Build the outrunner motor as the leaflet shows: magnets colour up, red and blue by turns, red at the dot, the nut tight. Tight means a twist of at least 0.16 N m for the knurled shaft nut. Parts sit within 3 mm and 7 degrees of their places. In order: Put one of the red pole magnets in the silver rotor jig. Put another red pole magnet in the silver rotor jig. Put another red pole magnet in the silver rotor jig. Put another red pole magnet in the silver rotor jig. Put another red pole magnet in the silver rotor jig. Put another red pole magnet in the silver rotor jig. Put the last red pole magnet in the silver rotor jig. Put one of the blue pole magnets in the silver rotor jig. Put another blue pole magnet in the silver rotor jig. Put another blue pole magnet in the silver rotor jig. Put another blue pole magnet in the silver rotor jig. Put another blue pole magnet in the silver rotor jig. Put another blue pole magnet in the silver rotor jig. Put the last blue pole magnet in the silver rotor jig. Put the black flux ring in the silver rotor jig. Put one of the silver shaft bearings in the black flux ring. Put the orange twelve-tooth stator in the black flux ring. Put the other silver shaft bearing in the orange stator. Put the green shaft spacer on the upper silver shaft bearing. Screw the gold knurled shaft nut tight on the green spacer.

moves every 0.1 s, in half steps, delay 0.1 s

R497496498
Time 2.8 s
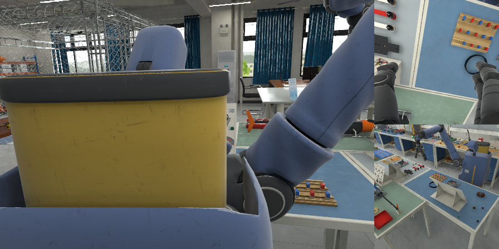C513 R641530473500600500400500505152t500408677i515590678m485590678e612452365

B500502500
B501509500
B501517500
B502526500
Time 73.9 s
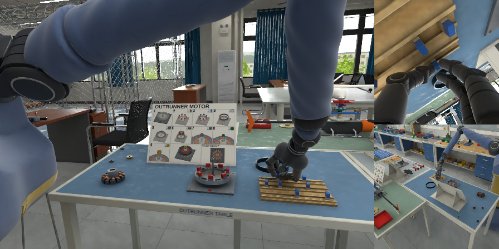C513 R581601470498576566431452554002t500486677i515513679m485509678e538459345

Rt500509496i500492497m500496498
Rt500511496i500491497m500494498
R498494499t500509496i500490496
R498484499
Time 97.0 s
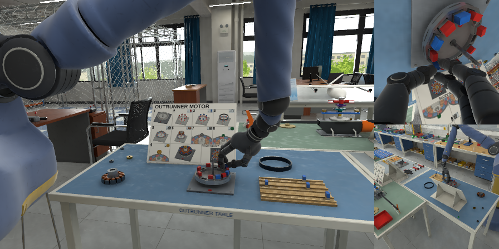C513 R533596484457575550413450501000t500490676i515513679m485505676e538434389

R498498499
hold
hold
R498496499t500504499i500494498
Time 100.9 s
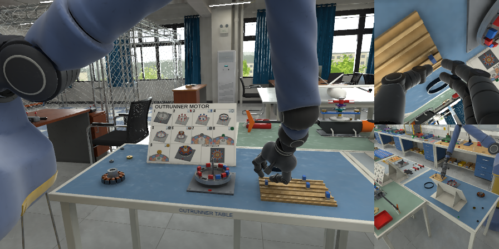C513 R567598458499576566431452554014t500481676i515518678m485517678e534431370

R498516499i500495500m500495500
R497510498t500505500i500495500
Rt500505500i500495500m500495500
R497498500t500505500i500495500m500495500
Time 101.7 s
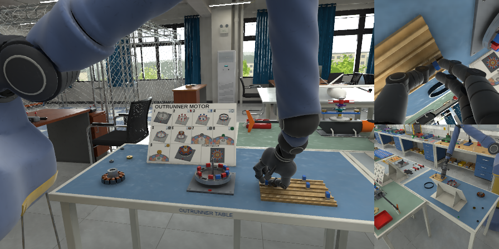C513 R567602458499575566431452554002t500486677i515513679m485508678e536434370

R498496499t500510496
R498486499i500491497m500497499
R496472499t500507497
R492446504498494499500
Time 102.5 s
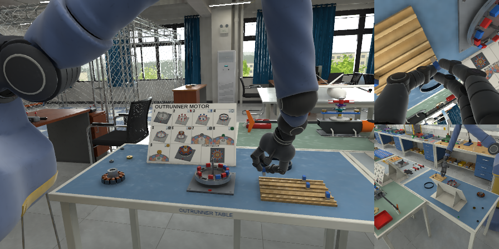C513 R563589461492578562423456546000t500489676i515513678m485504676e530422373

R424494566482420497500e516516559
R425498564488418499500e525532553
R429494559495422504500e530542550
R429496559497422508500e540562547
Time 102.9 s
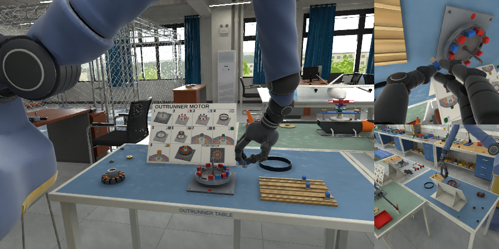C513 R547587473467585541407462503000t500489676i515513678m485504676e530421386

R424498563499422512500e549582548
R428498561502426514500e547588557
R442498549504440515500e539580558
R452498539505452514500e529566559
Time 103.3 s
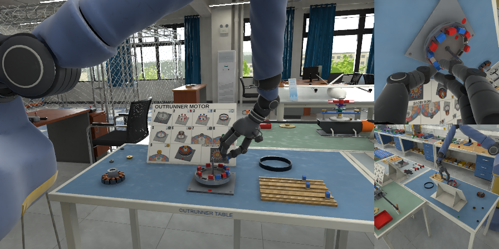C513 R532587486445582515423457454000t500489676i515513678m485504676e538434396

R460496530505460514500e522556558
R470496520503472510500e516544546
R483498513502486507500e510530530
R492496504502494504500e505516516
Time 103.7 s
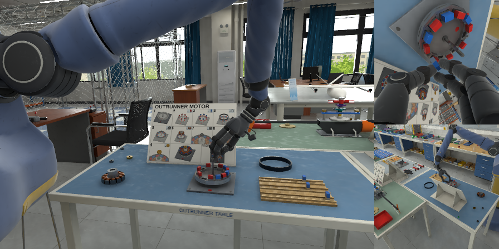C513 R524587492436576500444452433000t500489676i515513678m485504676e543444406

R497502498e505514511
R497516498e507520510
R498526499e509528514
R498526499e509528514
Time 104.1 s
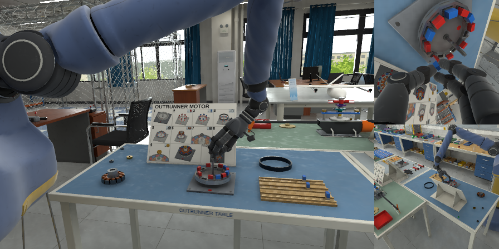C513 R522589493434575499446452431000t500489676i515513678m485504676e543446408

R498518499e507522510
R497508498e505514506
Re504510505
Ri500489495
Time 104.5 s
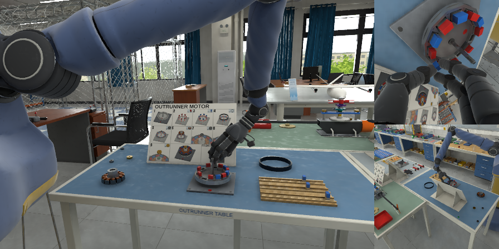C513 R523594493434575499446452431000t500489676i515513678m485504676e544449409

hold
hold
hold
hold
R498494496
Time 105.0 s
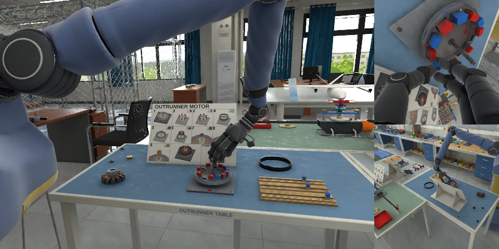C513 R523594493434575499446452431000t500489676i515512678m485504676e544449409

hold
hold
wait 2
R498498499500504497500
R497500500500506497500
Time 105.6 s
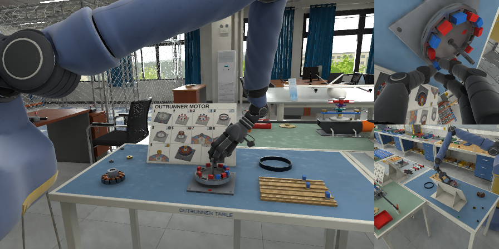C513 R523593493434575499446452431000t500489676i515512678m485504676e544449409

R498504499
R498506499500502500500
R498506499
R497504498
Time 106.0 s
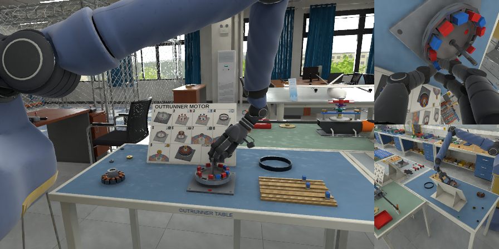C513 R523595493435576500444452433000t500489676i515512678m485504676e545451408

R497504498
R498504499
R498502499
hold
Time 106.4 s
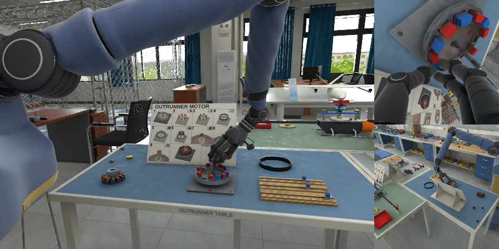C513 R523597493435576500444452433000t500490676i515513678m485504676e545452408

hold
R498496496t500504499i500492498
Rt500501500i500498500
R498496499t500499500i500501500m500501500
R498496499t500498499i500502499m500503500
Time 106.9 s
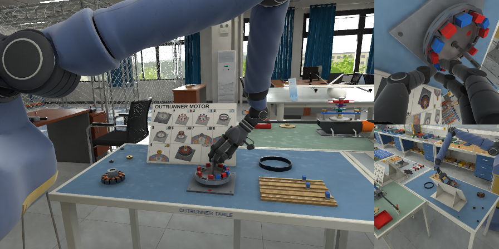C513 R523597493435576501444452433000t500489676i515513679m485504676e545452408

Rt500496500i500503499m500504500
Rt500494500i500504499m500508500
Rt500494501i500504500m500508502
Ri500501500m500508502
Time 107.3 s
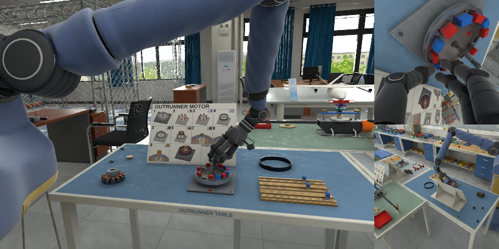C513 R523597493435576501444452433005t500485676i515517678m485508676e545452408

R497490498
R500480497m500503501
R513458492500508497500m500502501e489468492
R533436485498520493500e473428483
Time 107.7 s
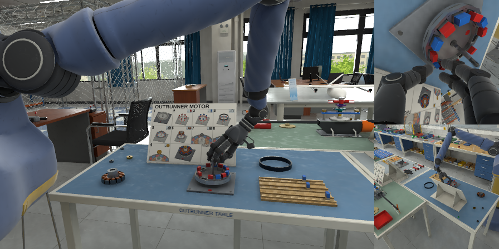C513 R523595493435576501443452433013t500481676i515518678m485516677e545451407

R559434474495534489500e465414474
R586450464493548485500e465422467
R601474457495556486500e472442467
R606490457497560488500e480462470
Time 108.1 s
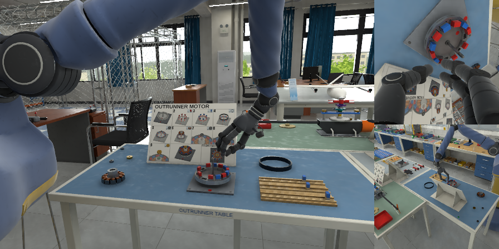C513 R535584489443581512426455450014t500481676i515518678m485517678e538432401

R606498457500560490500e489480467
R605498458503562492500e498498452
R604498457504562495500e505512442
R604498457505562496500e510524433
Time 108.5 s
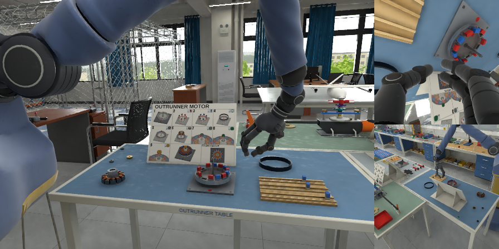C513 R559582480459585533409460488014t500481676i515518678m485517678e533425393

R604498460508560499500
R601500460510560500500
R601508460512560501500
R600520462515558503500
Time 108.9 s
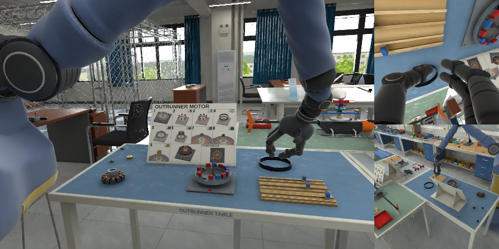C513 R582582472478583552412460527014t500481676i515518678m485517678e534429377

R589536466516552505500
R562552476512536504500
R534556488506522502500
R512544497503510500500
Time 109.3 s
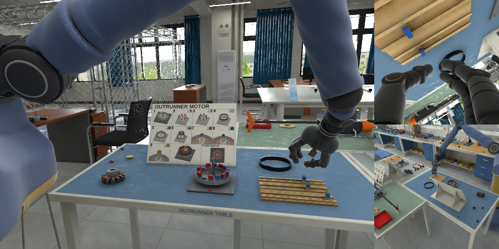C513 R600587465495577564427453550014t500481677i515518678m485517678e538441365

R502522501
R498506499
hold
hold
